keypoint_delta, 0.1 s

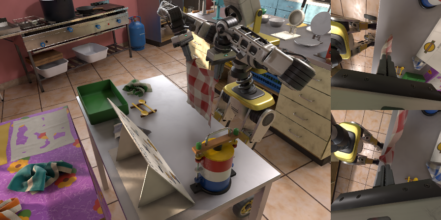R 98 456 1125, 31 93 -22, -58 0 -81, 2. L 199 455 924, -6 99 13, -89 1 -45, 2. Base. Camera 757, -2 56 83, 100 4 0

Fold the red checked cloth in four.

R501502499498499497503499504 L503502496505499502497499498
